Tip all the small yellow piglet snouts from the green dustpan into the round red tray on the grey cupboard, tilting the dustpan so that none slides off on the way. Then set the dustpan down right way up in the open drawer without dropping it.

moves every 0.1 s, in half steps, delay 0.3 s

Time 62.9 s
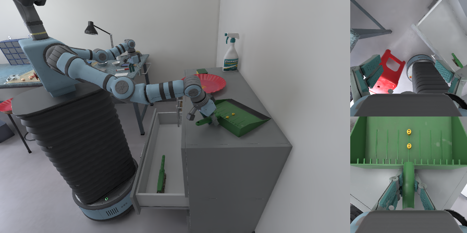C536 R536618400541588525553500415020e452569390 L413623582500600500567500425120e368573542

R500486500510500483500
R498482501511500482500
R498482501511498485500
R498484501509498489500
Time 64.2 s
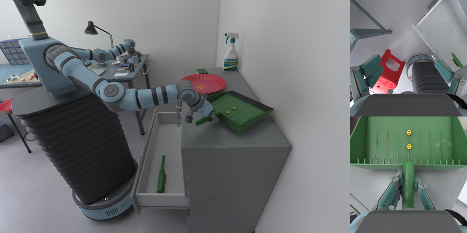C536 R536614400552579533554500416020e445569378 L413623582500600500567500425120e368573542

R498444501e498452494 L497448500e500456500
R498446501502500496500e497452492 L497448500e500456500
R498452501e496454495 L500454500e500454500
R500454500e499454498 L499456498e500454500
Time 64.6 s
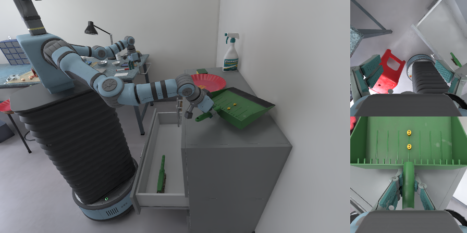C536 R536608400552578533554500416020e445563378 L413616582500600500567500425120e369567542

R500452500e501454502 L500454500e500454500
R500452500e500454500 L498454501e500456500
R500454500e500456500 L498458501e500456500
R500454500e500456500 L498458501e500456500
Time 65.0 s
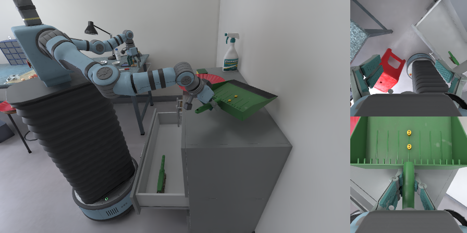C536 R536598400553578533554500416020e445553377 L413606582500600500567500425120e369557542

R500452500e500456500 L498456501e500456500
R498454501e500456500 L497456500e500458500
R498456501e500456500 L497456500e500456500
R500452500e500452500 L500454500e500452500
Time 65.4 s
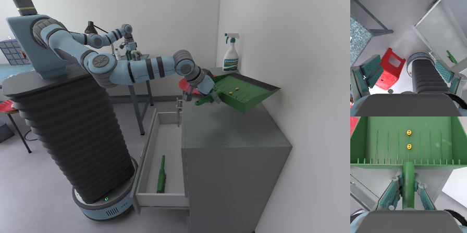C536 R536589400553578533554500416020e445544377 L413597582500600500567500425120e369548543

R500452500e500454500 L500454500e500452500
R498454501e500456500 L497458500e500458500
R498452501e499454498 L497456500e500456500
R500452500e500452500 L498454501e500454500
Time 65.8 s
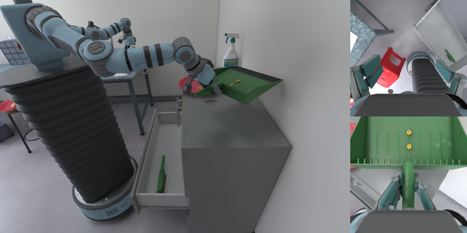C536 R536579400553578533554500416020e445535377 L413587582500600500567500425120e369539543

R500456500e500456500 L498458501e500454500
R500462500e500460503 L498464501e500458500
R498472501e500468503 L500474500e499466498
R498484501e500482503 L499486498e499482498
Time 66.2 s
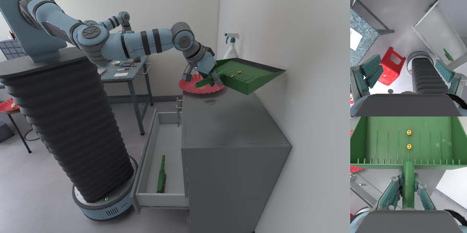C536 R536570400553578533554500416020e445525377 L413578582500600500567500425120e369529543

hold
hold
hold
hold
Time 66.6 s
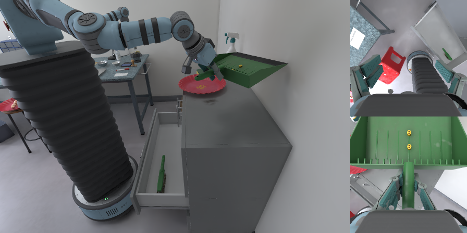C536 R536564400553578533554500416020e445518378 L413573582500600500567500425120e368522542

hold
R489504508502496499500
R477514519503492498500 L498498501
R461526531502486496500
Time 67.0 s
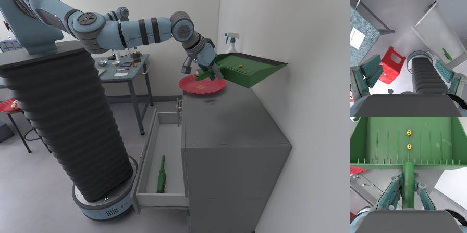C536 R536564400553578533554500416020e445519377 L413573582500600500567500425120e368522542

R448536541502482496500
R433546551502476499500
R426554559503474500500
R422556562503472500500
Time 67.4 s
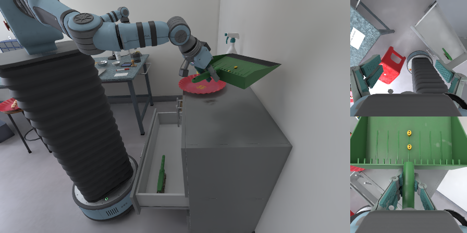C536 R532568403553577536558499418020e442518373 L413573582500600500567500425120e368522542

R422558562503472500500
R420558563500472503500
R423556564496472505500
R432550557489476508500
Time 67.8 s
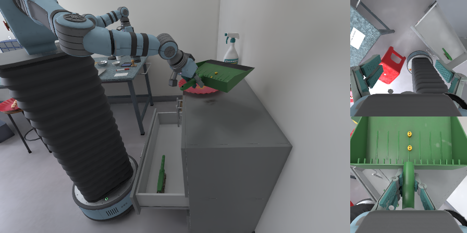C536 R518579415546576545571499429020e437518368 L413573582500600500567500425120e368522542

R444542549481480514500
R464528539476486518500
R480516530475490516500
R495500524476496515500
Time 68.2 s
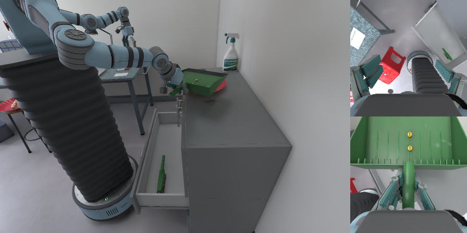C536 R502591427534580549583499444020e433528370 L413573582500600500567500425120e368522542

R504486519475500513500
R510472517478500511500
R510462517483500510500
R508460514487500509500
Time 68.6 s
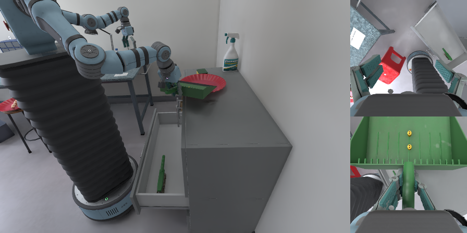C536 R497595433519592534587500451020e435539382 L413573582500600500567500425120e368522542

R508464514488500507500
R507470512491500504500
R507474512492500503500
R507474512492500503500
